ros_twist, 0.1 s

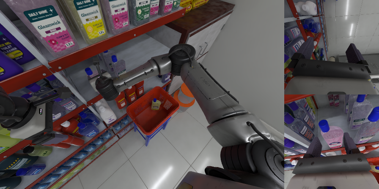R 654 -105 570, 94 -5 -35, -6 -100 0, 64. L 466 100 643, -3 -15 -99, -97 25 -1, 94. Base. Camera 213 -45 978, 41 -35 -84, -65 -76 0

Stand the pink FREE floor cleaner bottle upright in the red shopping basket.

right_twist: {linear: {x: 0.048, y: 0.024, z: 0.038}, angular: {x: -0.04, y: -0.03, z: 0.04}}
right_gripper: {position: 0.064}
left_twist: {linear: {x: 0.000, y: 0.000, z: 0.000}, angular: {x: 0.00, y: 0.00, z: 0.00}}
left_gripper: {position: 0.094}
cmd_vel: {linear: {x: 0.000, y: 0.000}, angular: {z: 0.00}}
